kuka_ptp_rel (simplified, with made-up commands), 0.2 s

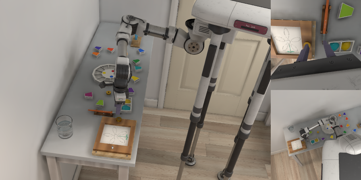R joints -14 100 -97 106 -86 80 84, 454 458 81, 7 4 -100, 58 -82 0, 47. Torso joints 667. Base. Camera -74 1442 1099, 32 -71 -63, -89 -44 5

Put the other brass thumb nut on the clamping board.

PTP_REL {A1 8.26, A2 1.68, A3 -0.16, A4 7.59, A5 -4.98, A6 -2.97, A7 -0.80}
GRIP(50.3)
